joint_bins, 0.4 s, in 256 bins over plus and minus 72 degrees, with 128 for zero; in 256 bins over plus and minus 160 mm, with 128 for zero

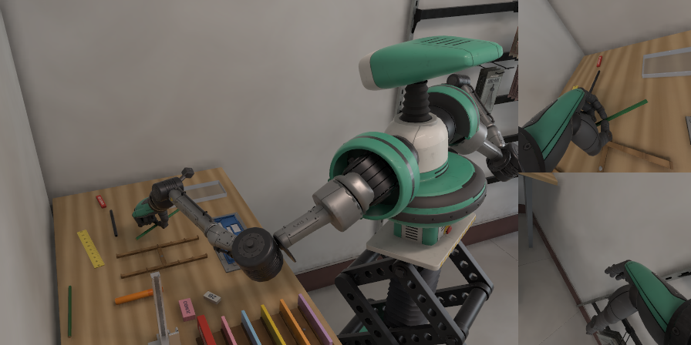R joints -38 33 80 123 82 -88 -24, 231 -546 153, 0 0 -100, 100 0 0, 96, tips 15 -12 123, 21 106 124, 4 106 125, -13 107 122, -28 104 102. L joints 44 55 -31 83 58 -58 22, 614 377 52, 3 -18 -98, -99 -12 -1, 0, tips 17 -36 106, 19 -53 108, 7 -44 65, -10 -42 57, -22 -41 52. Torso joints 234. Base. Camera -342 1094 901, 54 -68 -50, -78 -63 1

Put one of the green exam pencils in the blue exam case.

128 128 128 128 128 128 128 255 128 128 128 128 128 128 128 128 128 128 128 128 128 128 128 105 138 130 181 87 96 214 0 128 128 128 128 128 128 128 128 128 128 128 128 128 128 128 128 128 128 128
